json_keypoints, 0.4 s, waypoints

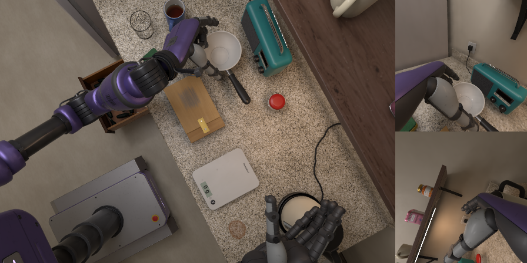R 899 -117 346, 63 76 17, 77 -59 -23, 168, tips 26 -18 216, 37 182 218, 7 183 219, -22 184 213, -49 181 180. L 943 441 115, 58 -26 -77, -41 -91 0, 121, tips 26 18 216, 26 -182 217, 11 -76 130, -17 -71 115, -37 -68 104. Camera 725 160 1074, 2 5 -100, 89 -46 0
{"right": {"points": [823.2, -207.9, 325.6, 826.5, -61.5, 368.0, 971.5, -172.9, 324.5], "thumb": [26.2, -18.5, 216.2], "index": [36.9, 182.3, 218.3], "middle": [6.9, 183.1, 219.3], "ring": [-21.9, 183.8, 212.8], "little": [-49.1, 180.7, 180.0]}, "left": {"points": [873.9, 471.9, 208.3, 914.2, 376.0, 115.7, 972.1, 505.0, 115.2], "thumb": [26.3, 18.4, 216.1], "index": [26.1, -182.1, 217.0], "middle": [10.6, -76.3, 130.0], "ring": [-17.1, -70.5, 115.1], "little": [-37.0, -68.5, 104.0]}}

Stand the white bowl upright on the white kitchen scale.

{"right": {"points": [823.1, -208.0, 325.6, 826.5, -61.6, 368.0, 971.5, -173.1, 324.6]}, "left": {"points": [886.7, 464.2, 189.8, 928.1, 368.7, 97.4, 985.5, 497.6, 97.5], "thumb": [26.5, 18.0, 216.6], "index": [26.1, -181.4, 217.5], "middle": [10.6, -76.3, 130.1], "ring": [-17.2, -70.6, 115.3], "little": [-36.7, -69.0, 103.7]}}
